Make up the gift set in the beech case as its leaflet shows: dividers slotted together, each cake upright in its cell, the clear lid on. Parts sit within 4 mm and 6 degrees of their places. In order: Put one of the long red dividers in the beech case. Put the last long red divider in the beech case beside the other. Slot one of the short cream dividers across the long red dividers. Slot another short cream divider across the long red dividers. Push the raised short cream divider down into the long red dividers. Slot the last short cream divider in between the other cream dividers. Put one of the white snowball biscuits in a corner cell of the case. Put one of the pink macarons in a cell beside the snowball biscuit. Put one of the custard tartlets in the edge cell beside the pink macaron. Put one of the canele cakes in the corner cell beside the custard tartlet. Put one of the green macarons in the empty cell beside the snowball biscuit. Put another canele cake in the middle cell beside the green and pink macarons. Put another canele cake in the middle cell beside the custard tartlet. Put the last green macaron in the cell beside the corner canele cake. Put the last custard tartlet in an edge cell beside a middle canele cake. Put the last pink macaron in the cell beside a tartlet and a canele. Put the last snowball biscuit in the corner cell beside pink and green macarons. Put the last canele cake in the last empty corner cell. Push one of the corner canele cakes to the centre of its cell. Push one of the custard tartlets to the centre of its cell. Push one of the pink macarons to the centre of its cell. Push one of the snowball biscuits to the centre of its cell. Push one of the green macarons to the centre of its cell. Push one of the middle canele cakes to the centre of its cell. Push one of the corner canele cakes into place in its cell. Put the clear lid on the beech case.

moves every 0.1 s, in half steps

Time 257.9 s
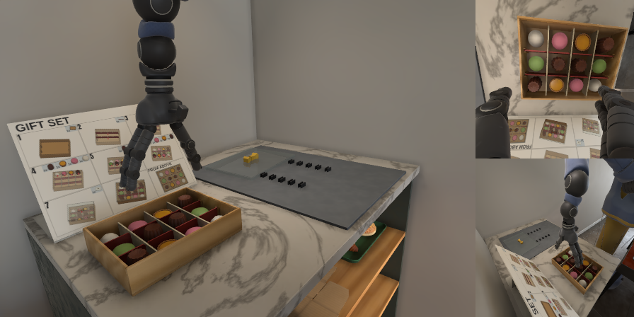C518 R456555411496600497430495428152t500408677i515591678m485590679e541395410

R538458517512500488500
R521480510
hold
hold
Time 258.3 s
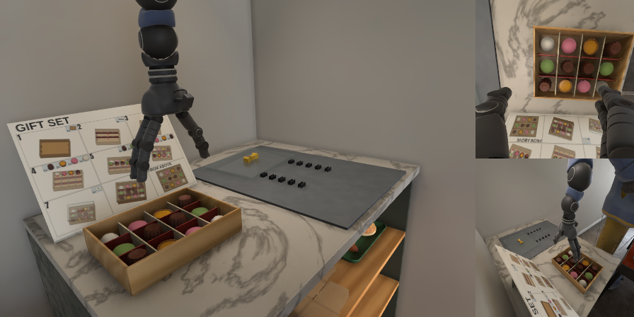C518 R459552414500600500430500428152t500408676i515591678m485590679e541389405

hold
R492504493499500503500
R480516487496500506500
R463538480488500512500
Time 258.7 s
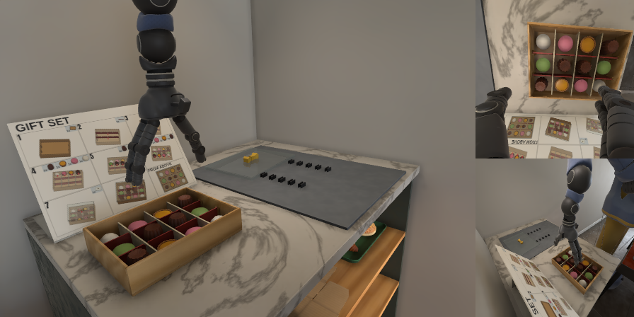C518 R456555412497600498430496428152t500408676i515591678m485590679e540391407

R449554474481500516500
R452558475483500515500
R462552481488500512500
R479542484
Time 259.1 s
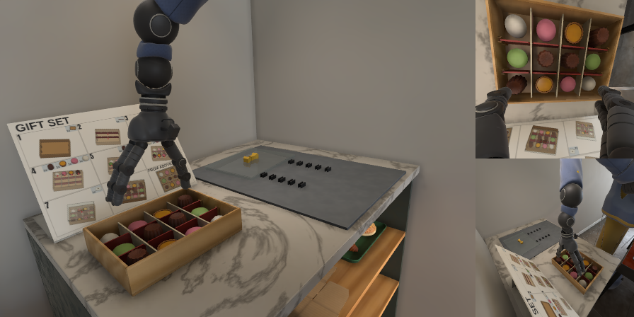C518 R446567407488598487431482430152t500408676i515591678m485590679e539405415

R493532490
R501520497
R504514498
hold
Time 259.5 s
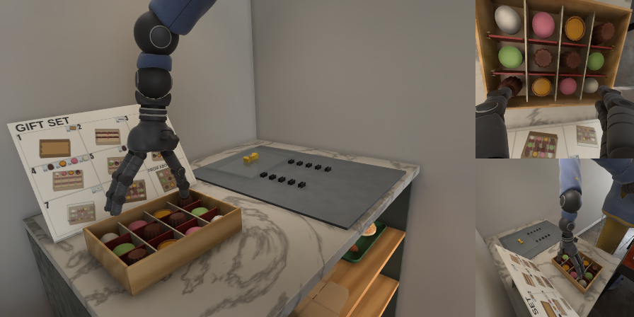C518 R445572407488598487431482430152t500408676i515591678m485590679e537409418

R502504499499500503500t500500501
hold
Rt500501501
R504502498
R503500496t500501500
